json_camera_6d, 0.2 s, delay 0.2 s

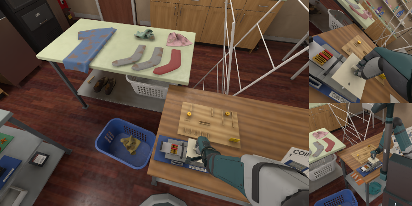R 223 239 706, -1 58 82, 24 -79 56, 6, tips 16 36 125, 20 57 126, 4 57 125. Base. Head 85 55. Camera 825, 0 -57 -82
{"arm": {"position": [0.223, 0.239, 0.706], "rotation": [-0.970, -0.203, 0.131, 0.241, -0.792, 0.561], "gripper": 0.006, "thumb": [0.016, 0.036, 0.125], "index": [0.020, 0.057, 0.126], "middle": [0.004, 0.057, 0.125]}, "base": [0.000, 0.000, 0.000], "head": [1.482, 0.958]}

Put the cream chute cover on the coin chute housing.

{"arm": {"position": [0.226, 0.256, 0.722], "rotation": [-0.977, -0.159, 0.139, 0.210, -0.802, 0.560], "gripper": 0.000, "thumb": [0.020, 0.062, 0.115], "index": [0.019, 0.039, 0.118], "middle": [0.005, 0.050, 0.122]}, "base": [0.000, 0.000, 0.000], "head": [1.481, 0.959]}
